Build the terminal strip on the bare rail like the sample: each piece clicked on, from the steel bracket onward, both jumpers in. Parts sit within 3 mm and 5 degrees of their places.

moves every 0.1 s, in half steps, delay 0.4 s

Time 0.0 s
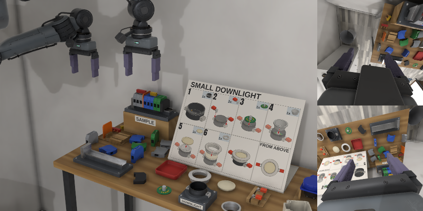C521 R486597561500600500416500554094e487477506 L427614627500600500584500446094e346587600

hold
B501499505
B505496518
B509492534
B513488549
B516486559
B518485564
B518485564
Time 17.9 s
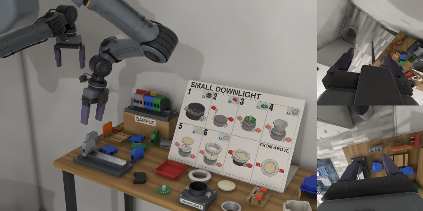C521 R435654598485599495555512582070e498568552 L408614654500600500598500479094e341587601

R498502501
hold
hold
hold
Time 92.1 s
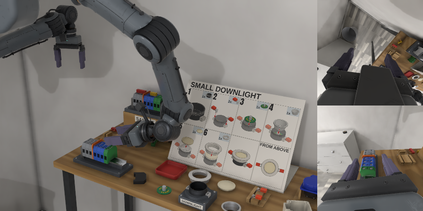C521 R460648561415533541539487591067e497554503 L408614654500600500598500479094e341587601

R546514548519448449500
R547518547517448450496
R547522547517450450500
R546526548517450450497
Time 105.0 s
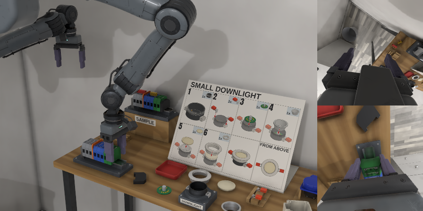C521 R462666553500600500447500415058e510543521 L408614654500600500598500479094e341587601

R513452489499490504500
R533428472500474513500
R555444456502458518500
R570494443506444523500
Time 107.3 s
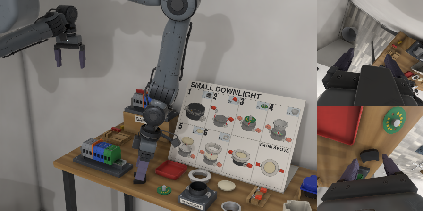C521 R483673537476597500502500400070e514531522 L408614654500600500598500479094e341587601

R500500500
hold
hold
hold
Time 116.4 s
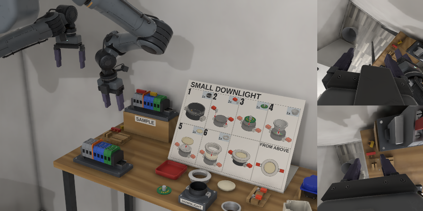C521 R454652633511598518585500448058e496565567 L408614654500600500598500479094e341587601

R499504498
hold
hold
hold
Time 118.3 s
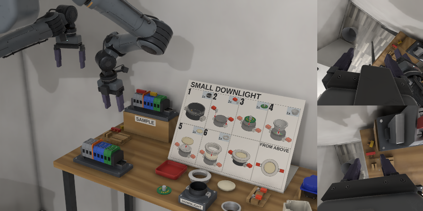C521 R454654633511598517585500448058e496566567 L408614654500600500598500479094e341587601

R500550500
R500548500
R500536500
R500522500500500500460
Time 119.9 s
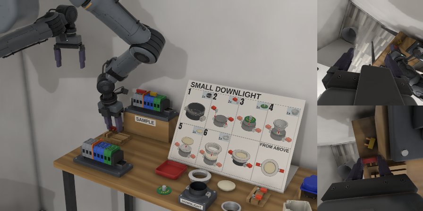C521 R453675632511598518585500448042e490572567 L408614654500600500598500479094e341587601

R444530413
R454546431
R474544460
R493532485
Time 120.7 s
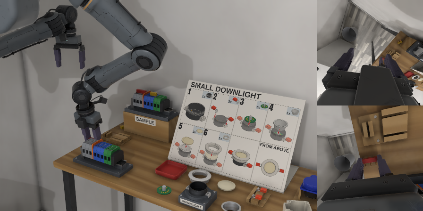C521 R435676603511598518585500448042e492574555 L408614654500600500598500479094e341587601

R500500500500500500515
hold
hold
hold
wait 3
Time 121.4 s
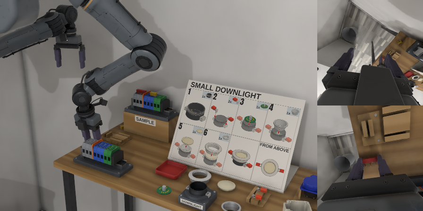C521 R435677604511598518585500448042e491575555 L408614654500600500598500479094e341587601

R501494504496498506500
R505488509487496511500
R512480517476498516500
R513474519468500519500
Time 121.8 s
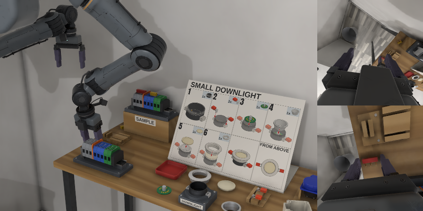C521 R435677604511598518585500448057e491575555 L408614654500600500598500479094e341587601

R511478513471502514500
R507484508480504509500
R503492501489502504500
hold
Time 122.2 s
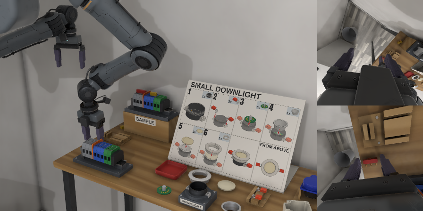C521 R436675605503600508586502449057e491574557 L408614654500600500598500479094e341587601

hold
hold
hold
hold
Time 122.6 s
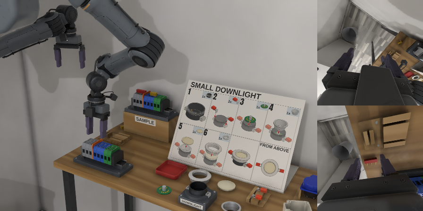C521 R438671607495600493585500448057e489574563 L408614654500600500598500479094e341587601

hold
R499518503
R499532503500502500500
R498530501
R500520500500500500460
R500510500500500500460
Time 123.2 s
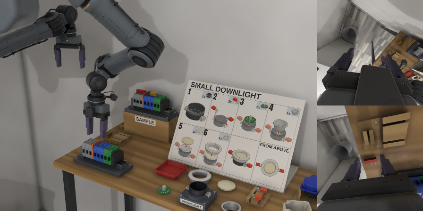C521 R438672608496600492585500448057e489575563 L408614654500600500598500479094e341587601

R499504498500500500460
hold
R500500500500500500460
R500500500500500500490
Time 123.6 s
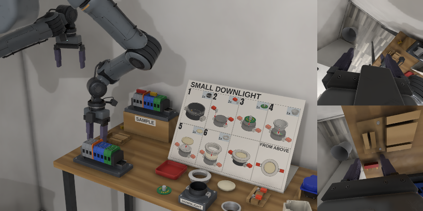C521 R438677608495600492585500447057e487576563 L408614654500600500598500479094e341587601

R500498500501500502490
R499484498503500503490
R498468494505502509500
R494456483513504527500
R489446474524506547500
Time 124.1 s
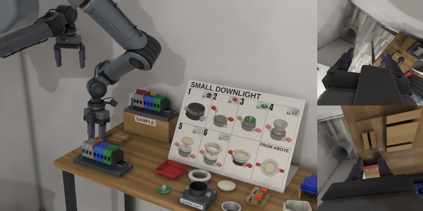C521 R437678608495600492585500447042e487577563 L408614654500600500598500479094e341587601

R487436466531506555500
R485430467538508557500
R485432469544514551500
R489436468550520542500
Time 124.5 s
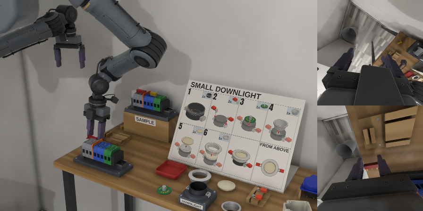C521 R436671606485599498583511446042e493572557 L408614655500600500598500479094e341587601

R494444468556526530500
R500450468559530518500
R504458467558534504500
R508466466558540489500
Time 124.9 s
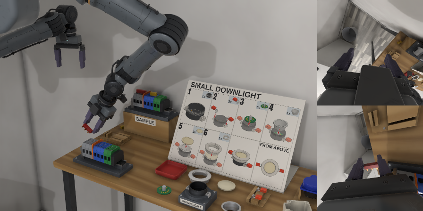C521 R434657599449583525566556450042e507555533 L408614654500600500598500479094e341587601

R509474465551542475500
R513482464542544463500
R515488463535544454500
R515492461529544448500
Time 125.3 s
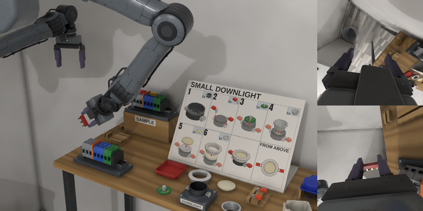C521 R433646592449556565548582468042e508548519 L408614654500600500598500479094e341587601

R512500460520540439500
R510508461509536432500e369554430
R509512463501534428500e348538422
R510514461497532427500e336526432
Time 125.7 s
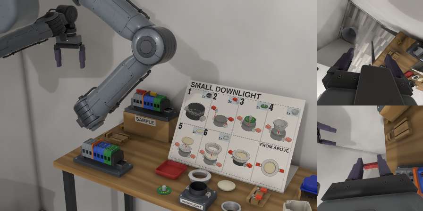C521 R436641584485537592560577479042e493560503 L408614654500600500598500479094e341587601

R511514463494532430500e336520458
R510514467494528437500e347520484
R503520478497518459500e387516502
R501526489498508482500e431512508
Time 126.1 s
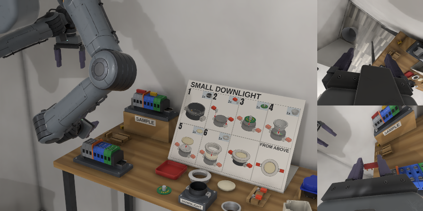C521 R439642576527525593583542465042e465572488 L408614654500600500598500479094e341587601

R503518497e468506506
hold
R500502500
hold
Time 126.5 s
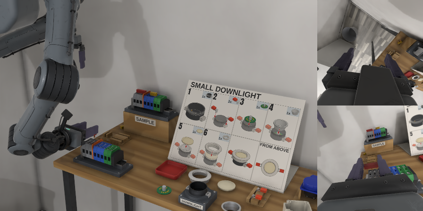C521 R440646569552510585585502447042e434576483 L408614654500600500598500479094e341587601

hold
hold
hold
hold
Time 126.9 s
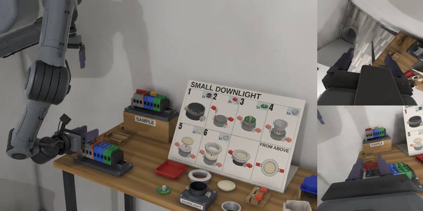C521 R440648568553509584584500446042e430577483 L408614654500600500598500479094e341587601

R500502500
R500504500500502500500
R500506500
R500506500
R500510500
R500514500e483504506
R500510500
hold
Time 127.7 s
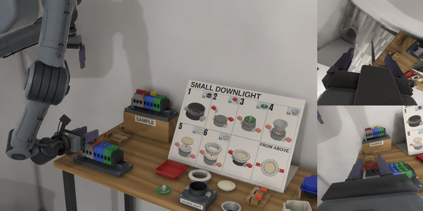C521 R440649568554509584584500446042e429577484 L408614654500600500598500479094e341587601

hold
hold
R500504500
R500506500500500500515
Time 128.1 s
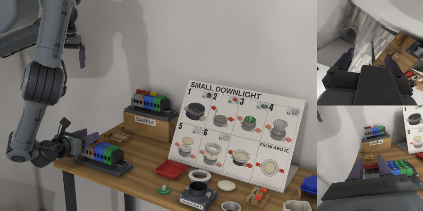C521 R441651568554509584584500446042e427578485 L408614654500600500598500479094e341587601

hold
hold
hold
hold
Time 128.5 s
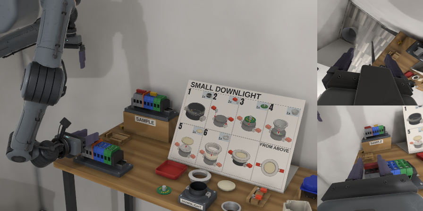C521 R441652568554509584584500446042e427578485 L408614654500600500598500479094e341587601

hold
R501498502
R502486506501502504500
R505470515503506509489
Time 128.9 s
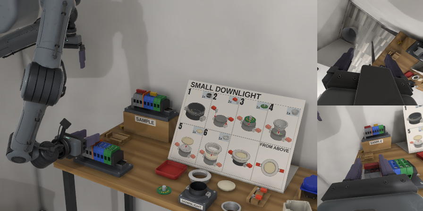C521 R441652568554509584584500446057e426578485 L408614654500600500598500479094e341587601

R516456543508516525500
R528446573515528544477
R533446592518534555500
R533454599520536559466
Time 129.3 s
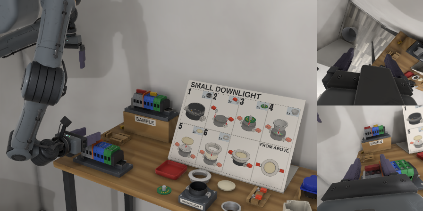C521 R441650569555510583583502445057e427577485 L408614654500600500598500479094e341587601

R535466604521536563500
R534480609523536564479
R534494613524534566500
R532506614522532566496
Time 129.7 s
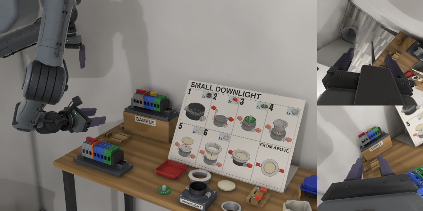C521 R447639586567522571563535430040e428577484 L408614654500600500598500479094e341587601

R532520614522530565500
R529534611521526563500
R526546603519524557500
R524552591515520550500
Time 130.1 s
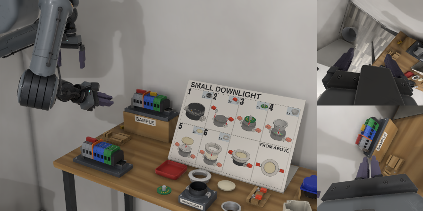C521 R455635611567545559516568429006e420585496 L408614654500600500598500479094e341587601

R516542566510514537500
R509528539506508523500
R501516516
R501504504501500504500
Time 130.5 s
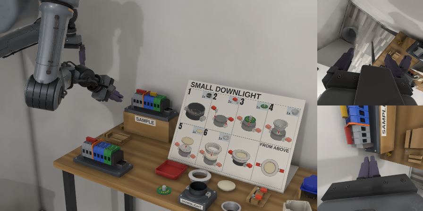C521 R461644635554564555469575442005e417595519 L408614654500600500598500479094e341587601

R499500498
hold
hold
hold
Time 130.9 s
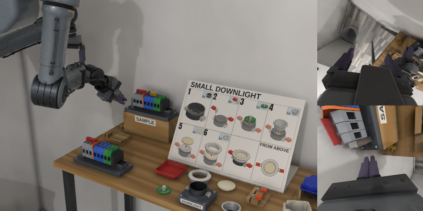C521 R463649643547570554455572447005e418597529 L408614654500600500598500479094e341587601

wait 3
R500518500
R499536498
R501542497
R499542498
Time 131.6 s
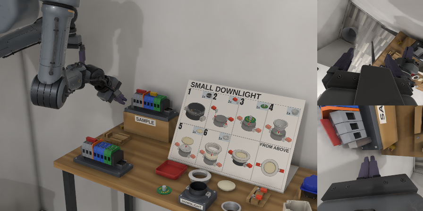C521 R463649642546570555455572447005e418597528 L408614654500600500598500479094e341587601

R500542500
R500542500
R500542500
R500540500e496502514
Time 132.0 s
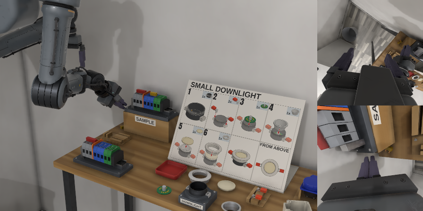C521 R463655642546570555455572447005e419597529 L408614654500600500598500479094e341587601

R500540500
R498540501
R500532500
R500520500
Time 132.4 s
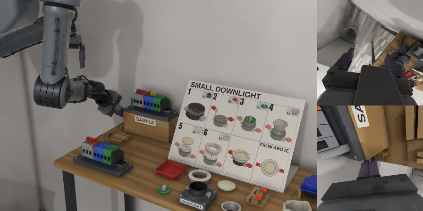C521 R463665642546570555455572447005e420598530 L408614654500600500598500479094e341587601

R500512500
R499512498498500501500
R496512495
R492512488
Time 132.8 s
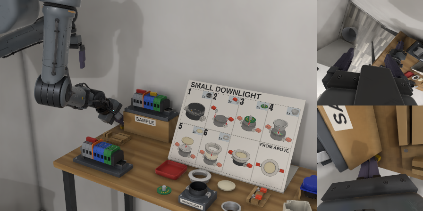C521 R463673642546570555455572447005e420598533 L408614654500600500598500479094e341587601

R484512476
R474512466
R470512461
R471512463
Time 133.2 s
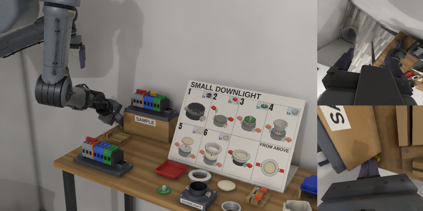C521 R463673643547569555455572448004e420598534 L408614654500600500598500479094e341587601

R477512470
R482512479
R489512485
R492510490
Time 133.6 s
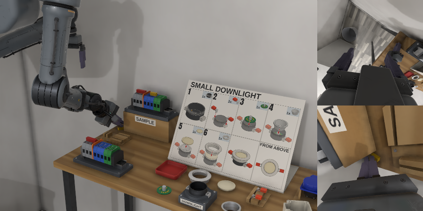C521 R459673638547568556455573448004e418597529 L408614655500600500598500479094e341587601

R493502492
R493494492496498501504
R496490495491492499500
R501486502484484495509
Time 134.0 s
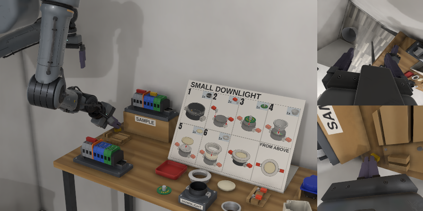C521 R457673635547568555455573448004e417597526 L408614655500600500598500479094e341587601

R501484504473468490500
R499482503462454487514
R501484502454446484500
R499490504452440482506
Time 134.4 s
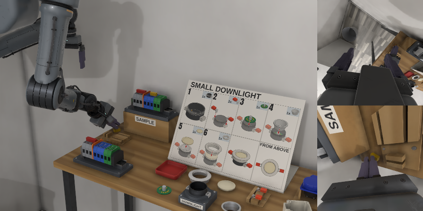C521 R455672633546570554457571444005e417596525 L408614654500600500598500479094e341587601

R499498503449440481500
R499502498447442482503
R501508497450446483500
R504512499455452485500
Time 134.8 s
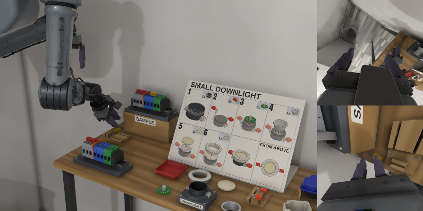C521 R455668634537580547486555418025e427598525 L408614654500600500598500479094e341587601

R504510499467464490500
R502506499479478494500
R499504498491490497500e504500513
hold
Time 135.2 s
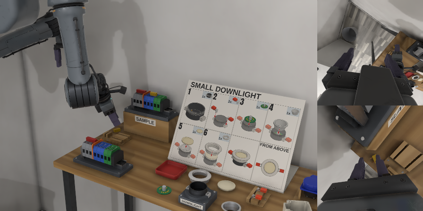C521 R455669634532590529532519407034e443599534 L408614654500600500598500479094e341587601

hold
hold
hold
hold
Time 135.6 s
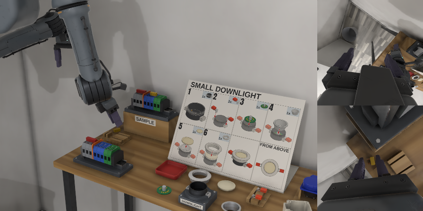C521 R456670634533593519550500413034e450598540 L408614654500600500598500479094e341587601

hold
R497518499500498500500
R497534497
R497532497
R498520501500500500466
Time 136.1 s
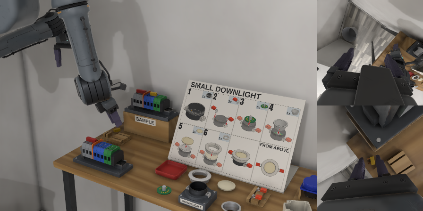C521 R456670634533593519550500413034e449598540 L408614654500600500598500479094e341587601

R500510500
hold
hold
hold
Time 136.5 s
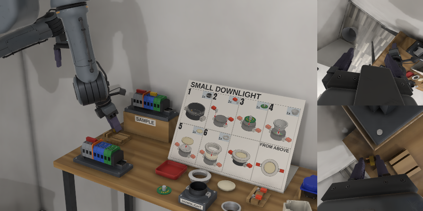C521 R455676633532593519551500414034e447598540 L408614654500600500598500479094e341587601

hold
R500496500
R501484496499494498500
R506470485501484496500
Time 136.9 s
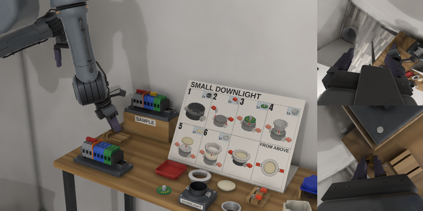C521 R455677633532593519551500414023e446599540 L408614654500600500598500479094e341587601

R514462460502460487500e554482435
R517458431499436479500
R518466416499420479500
R518476414497414484500
R511490414496412493500e579418396
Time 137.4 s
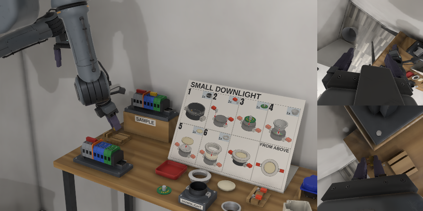C521 R456673632533592521556499417023e450598537 L408614655500600500598500479094e341587601

R508504415494412500500e581410420
R507518413490414508500
R507528413487420513500
R505536420486430515500
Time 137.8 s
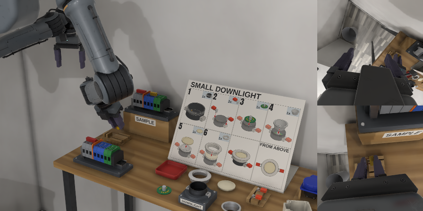C521 R460666615529588538591488459023e470586514 L408614654500600500598500479094e341587601

R504540431486442515500
R504536456489464510500
R503528484495486504500
R499516498
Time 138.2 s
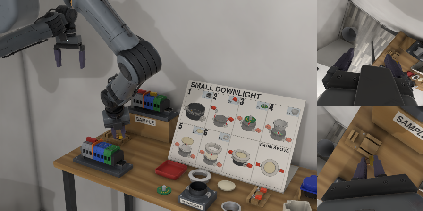C521 R461669597499591542597490523023e488567504 L408614654500600500598500479094e341587601

hold
R502500499500500500500
hold
R500500500500500500515
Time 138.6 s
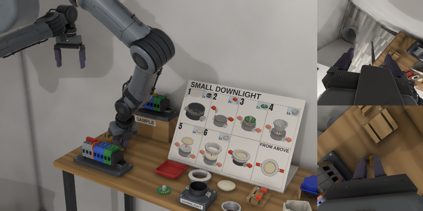C521 R462676587481593533586500551023e494563508 L408614654500600500598500479094e341587601

hold
hold
hold
hold
hold
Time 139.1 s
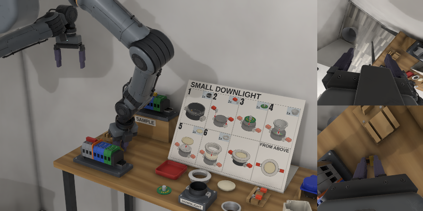C521 R462677587481593532586500551023e494563508 L408614654500600500598500479094e341587601

hold
R501494502495508504500
R503484501489520510500
R503470503480536517500e504496501
